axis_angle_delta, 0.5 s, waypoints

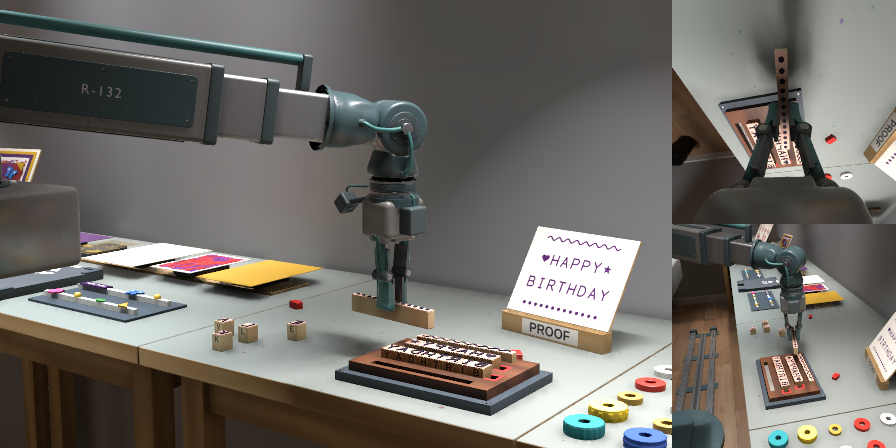R 525 -290 82, 0 1 -100, 99 -14 0, 11. Base. Camera -537 -1039 381, 77 61 -15, 62 -78 0

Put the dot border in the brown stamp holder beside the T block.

position: -8.9 -10.3 -0.4; rotation: -0.04 0.02 1.00 7.7; gripper: 0.7
base: 0.0 0.0 0.0
